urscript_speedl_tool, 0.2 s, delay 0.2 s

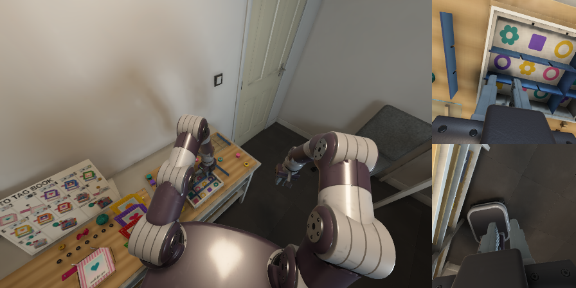R 332 693 360, 0 100 1, 98 0 -21, 20. L -47 800 478, -1 100 1, -71 0 -70, 24. Base. Camera 1715, 0 74 67, 100 0 0

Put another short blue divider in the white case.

speedl(in_tool([0.000, 0.000, 0.000, 0.00, 0.00, 0.00]), a=5) # right
rq_move(201) # right
speedl(in_tool([-0.002, -0.164, 0.015, 0.02, 0.00, -0.07]), a=5) # left
rq_move(190) # left
set_base([0.000, 0.000, 0.00])
